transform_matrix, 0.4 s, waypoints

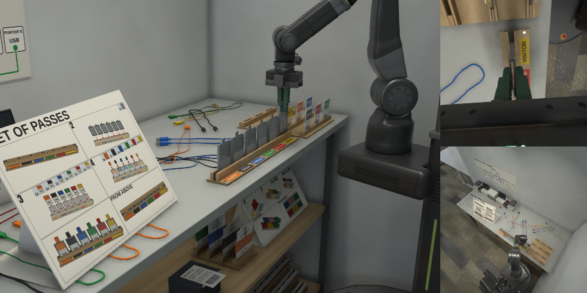R 332 204 1017, -1 0 -100, -96 -27 1, 6. Base. Camera -723 1481 1413, 69 -65 -31, -69 -73 0
matrix: 0.273 -0.962 -0.006 0.332 -0.962 -0.273 -0.003 0.204 0.002 0.007 -1.000 1.017; gripper: 0.006
base: 0.000 0.000 0.000

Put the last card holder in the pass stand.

matrix: 0.268 -0.963 0.003 0.332 -0.963 -0.268 0.003 0.205 -0.002 -0.004 -1.000 0.993; gripper: 0.000
base: -0.001 0.001 0.000
